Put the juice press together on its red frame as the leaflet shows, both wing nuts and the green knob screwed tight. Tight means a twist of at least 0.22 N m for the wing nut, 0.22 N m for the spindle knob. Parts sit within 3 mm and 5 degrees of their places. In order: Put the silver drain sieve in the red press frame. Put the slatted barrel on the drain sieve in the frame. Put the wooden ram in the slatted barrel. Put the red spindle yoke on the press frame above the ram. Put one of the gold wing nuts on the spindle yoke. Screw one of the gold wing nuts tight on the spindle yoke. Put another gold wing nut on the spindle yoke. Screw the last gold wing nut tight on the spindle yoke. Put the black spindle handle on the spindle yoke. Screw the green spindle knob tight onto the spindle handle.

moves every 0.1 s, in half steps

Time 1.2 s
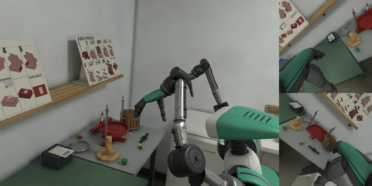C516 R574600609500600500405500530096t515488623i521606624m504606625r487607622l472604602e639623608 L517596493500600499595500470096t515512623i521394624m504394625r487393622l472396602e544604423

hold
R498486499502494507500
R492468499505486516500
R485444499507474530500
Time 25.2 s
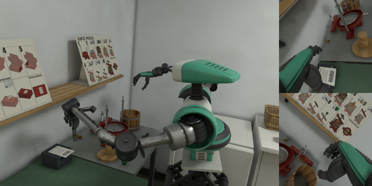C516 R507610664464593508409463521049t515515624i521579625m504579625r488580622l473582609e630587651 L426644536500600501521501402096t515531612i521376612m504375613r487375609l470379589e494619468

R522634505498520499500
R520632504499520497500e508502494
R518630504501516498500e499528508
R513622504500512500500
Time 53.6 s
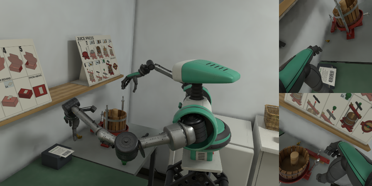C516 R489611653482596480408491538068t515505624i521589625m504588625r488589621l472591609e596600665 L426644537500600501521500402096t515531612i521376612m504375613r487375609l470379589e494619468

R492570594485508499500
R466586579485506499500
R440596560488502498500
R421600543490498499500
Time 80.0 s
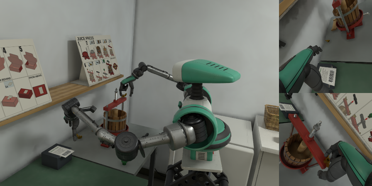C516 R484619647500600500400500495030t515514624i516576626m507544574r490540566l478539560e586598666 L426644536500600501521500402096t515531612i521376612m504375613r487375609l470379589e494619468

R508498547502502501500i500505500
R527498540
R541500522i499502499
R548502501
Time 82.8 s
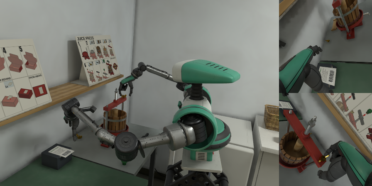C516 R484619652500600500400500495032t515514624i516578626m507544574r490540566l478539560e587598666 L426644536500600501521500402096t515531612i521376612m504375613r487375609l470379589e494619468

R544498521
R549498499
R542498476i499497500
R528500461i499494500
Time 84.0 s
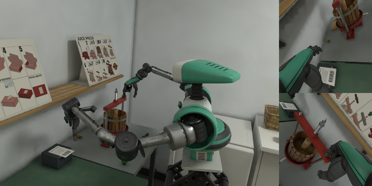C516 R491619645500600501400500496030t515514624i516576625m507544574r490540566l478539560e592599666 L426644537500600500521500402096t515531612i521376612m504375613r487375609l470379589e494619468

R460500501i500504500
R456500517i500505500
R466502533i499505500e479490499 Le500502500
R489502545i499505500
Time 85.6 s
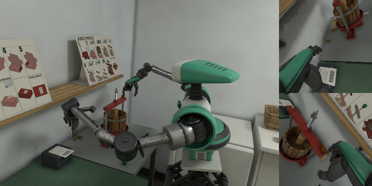C516 R492620654500600501400500497039t515514624i512593624m507544574r490540566l478539560e595600665 L425645537500600500521500402096t515531612i521376612m504375613r487375609l470379589e494619468

Ri506469498
Ri506467497
R516498490i506466496
R520498490i506465496
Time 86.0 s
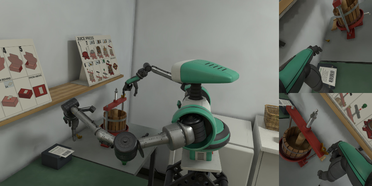C516 R492620654499600501400499497037t515514624i512589625m507544574r490540566l478539560e595600665 L425645537501600500521500402096t515531612i521376612m504375613r487375609l470379589e494619468

R525498489i506464495
R525498489i506462494
R525498489i506460493
Ri507459493
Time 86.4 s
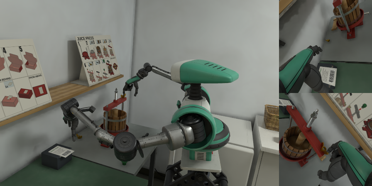C516 R492620654499600501400499497037t515514624i513590625m507544574r490540566l478539560e596601665 L425645537501600500521500402096t515531612i521376612m504375613r487375609l470379589e494619468

hold
hold
hold
hold
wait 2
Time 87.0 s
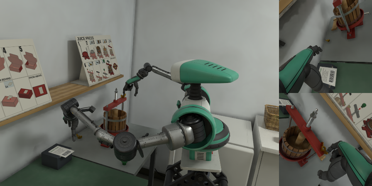C516 R492620654499600501400499498037t515514624i515590625m507544574r490540566l478539560e597601665 L425645537501600500521500402096t515531612i521376612m504375613r487375609l470379589e494619468

hold
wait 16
R501498496t500494500i504464495 L528494480499494502500
R484498505 L548494463499488502500
R482490505 L572496441499480502500
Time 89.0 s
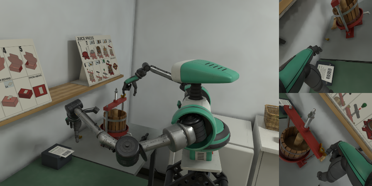C516 R489620655500600501400500497035t515510624i516575625m507544574r490540566l478539560e594600666 L430645532500600500526500404096t515531612i521376612m504375613r487375609l470379589e496621462

R489480503 L586496431502476501500
R496458499i502482496 L594500425501474498500
R503436490i501489497 L596500424501474498500
R508424469500496500500i500503501 L597502422501472498500
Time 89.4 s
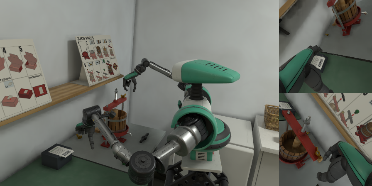C516 R489611655500600500400500496027t515508624i518558622m507544574r490540566l478539560e589598666 L449645518499600500544501410096t515531612i521376612m504375613r487375609l470379589e510624440

R509422448500496500500i497521504 L595502422501472498500
R512428420500494500500i497522504 L593502423499472497500e608434401
R513436397500492500500i498518501e473468493 L589502426499474497500
R509450381500490500500 L579502438499478497500
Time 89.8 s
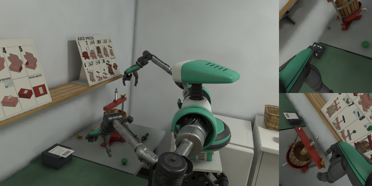C516 R490597637500600501400500491039t515508624i515582626m507544574r490540566l478539560e583593665 L467646502499600500560501420096t515531612i521376612m504375613r487375609l470379589e531612419

R501464374500490500500 L564502452501482498500
R483488372498490499500i500502500 L535500471501490498500
R467510376498492499500 L512502489
R453524381498494499500e430470475
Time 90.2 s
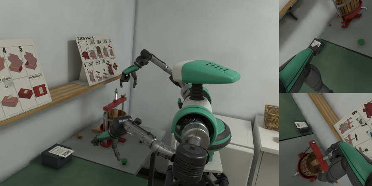C516 R486595612500600501401500485041t515508624i515585625m507544574r490540566l478539560e572587662 L474646497499600500565500424096t515531612i521376612m504375613r487375609l470379589e544600414

R447528386500496500500
R453522400500496500500
R465518421
R479508455
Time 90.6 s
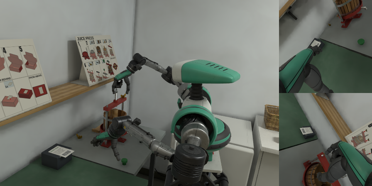C516 R477600593501600501401501483041t515508624i515585625m507544574r490540566l478539560e558582655 L474646497500600500565500424096t515531612i521376612m504375613r487375609l470379589e544600414

hold
hold
hold
L500498500
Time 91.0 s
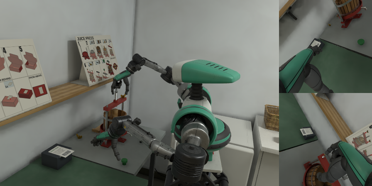C516 R477600593500600501401500483041t515508624i515585625m507544574r490540566l478539560e556581654 L474646497500600500565500424096t515531612i521376612m504375613r487375609l470379589e544600414

hold
B500500498
B499500492
B497499483
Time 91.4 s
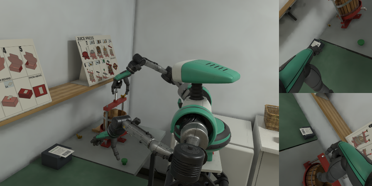C516 R478600594500600501401500485041t515508624i515585625m507544574r490540566l478539560e557581655 L473646499500600500564500423096t515531612i521376612m504375613r487375609l470379589e543600415

B495499473
B493499463
B491499455
B490499447
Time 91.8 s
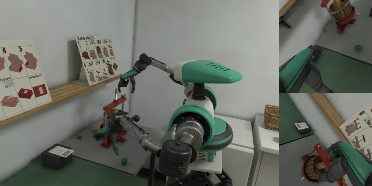C516 R488600605500600501400500495041t515508624i515585625m507544574r490540566l478539560e572581657 L473646511500600500555500417096t515531612i521376612m504375613r487375609l470379589e534600419

B489499439
B488499432
B486498426
B485498421
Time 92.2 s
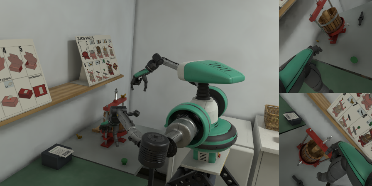C516 R508600623501600500401500515041t515508624i515585625m507544574r490540566l478539560e599581657 L475646533500600500538500407096t515531612i521376612m504375613r487375609l470379589e518600430

B485498418
B485498415
B484498413
B484499413
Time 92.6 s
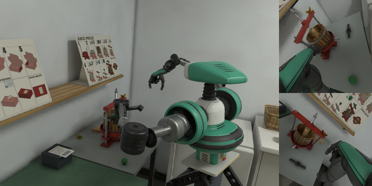C516 R538600638501600500408500538041t515508624i515585625m507544574r490540566l478539560e634581649 L484646559500600500514500401096t515531612i521376612m504375613r487375609l470379589e501600449

B484499414
B484498415
B485498418
B486499422
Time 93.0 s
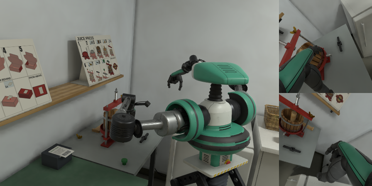C516 R570600645500600500419500559041t515508624i515585625m507544574r490540566l478539560e666581634 L499646581500600500491500400096t515531612i521376612m504375613r487375609l470379589e489600471

B487499427
B487498432
B489498439
B490499447
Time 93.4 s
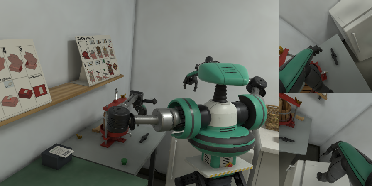C516 R595600646500600500432500573041t515508624i515585625m507544574r490540566l478539560e688581616 L514646596500600500472500404096t515531612i521376612m504375613r487375609l470379589e483600490

R500500500 B492499456
B493499464
B496499473
B497500483
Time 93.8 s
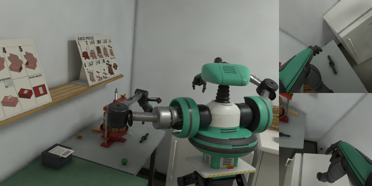C516 R608600644500600500439500579041t515508624i515585625m507544574r490540566l478539560e699581604 L522646602500600500463500407096t515531612i521376612m504375613r487375609l470379589e481600501

hold
B505500499
B515501500
B524502500
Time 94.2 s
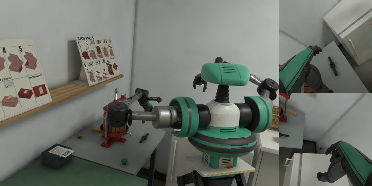C516 R608599646500600501440500580041t515508624i515585625m507544574r490540566l478539560e699581605 L522645605500600501463501407096t515531612i521376612m504375613r487375609l470379589e480600505

B531503501
B534503501
B532503500
B526503500
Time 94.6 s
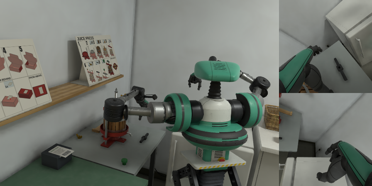C516 R603600661501600500439501580041t515508624i515585625m507544574r490540566l478539560e695581617 L517646619500600500463500407096t515531612i521376612m504375613r487375609l470379589e476600517

B517502500
hold
hold
hold
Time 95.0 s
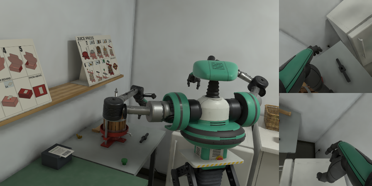C516 R602600662501600500439500580041t515508624i515585625m507544574r490540566l478539560e693581621 L516646621500600500463500407096t515531612i521376612m504375613r487375609l470379589e474600521

hold
hold
hold
hold
